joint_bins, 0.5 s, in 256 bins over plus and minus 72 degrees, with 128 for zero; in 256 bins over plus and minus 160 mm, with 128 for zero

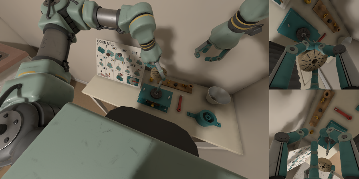R joints 101 34 -77 104 -135 120 33, 542 -140 370, 34 6 -94, -94 8 -33, 30, tips 0 -23 147, 19 12 146, -20 12 146. L joints 101 35 -90 123 -120 86 47, 460 56 294, 27 -30 -92, 90 -25 35, 50, tips 0 8 144, 6 -1 144, -75 -40 144. Torso joints 476. Base. Camera 92 25 638, 49 20 -85, 37 -93 0

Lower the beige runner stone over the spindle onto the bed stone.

128 128 128 128 128 128 128 53 128 128 128 128 128 128 128 128 128 126 124 127 126 126 128 130 64 128 128 129 128 127 129 127 127 129 128 128 128 128
